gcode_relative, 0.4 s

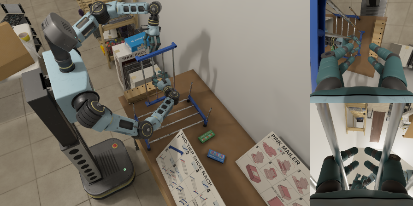R 536 59 265, 3 100 -6, -100 2 -7, 12, tips 19 -14 126, 19 14 125, -19 14 125, -19 -14 125. L 524 116 440, -26 -27 -93, -12 96 -25, 34, tips 19 25 131, 19 -25 131, -19 -25 131, -19 24 131. Base. Camera 96 -802 1273, 26 53 -81, 89 -45 -1

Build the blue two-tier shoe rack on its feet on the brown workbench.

T1 G91 G1 X-11.9 Y1.0 Z32.5 A-9.2 B-9.9 C10.1 S0.0
T2 G91 G1 X-34.4 Y26.1 Z-38.6 A-11.3 B18.7 C11.6 S33.8
